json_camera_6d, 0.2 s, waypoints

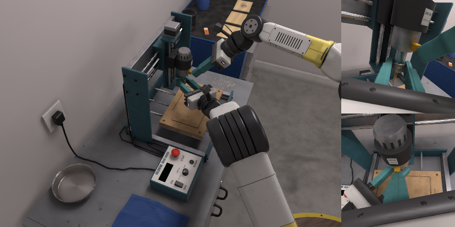R 95 -151 1029, -66 44 61, 14 -73 67, 0. L 48 -126 1078, -50 -57 66, 87 -36 34, 26. Camera 915, 1 -67 -74
{"right": {"position": [0.095, -0.151, 1.029], "rotation": [-0.737, -0.530, -0.418, 0.141, -0.727, 0.672], "gripper": 0.000}, "left": {"position": [0.048, -0.126, 1.078], "rotation": [-0.045, -0.739, -0.672, 0.866, -0.364, 0.343], "gripper": 0.026}}

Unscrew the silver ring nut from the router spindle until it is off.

{"right": {"position": [0.092, -0.152, 1.028], "rotation": [-0.733, -0.532, -0.424, 0.141, -0.728, 0.671], "gripper": 0.000}, "left": {"position": [0.048, -0.129, 1.079], "rotation": [-0.034, -0.739, -0.673, 0.934, -0.264, 0.242], "gripper": 0.017}}
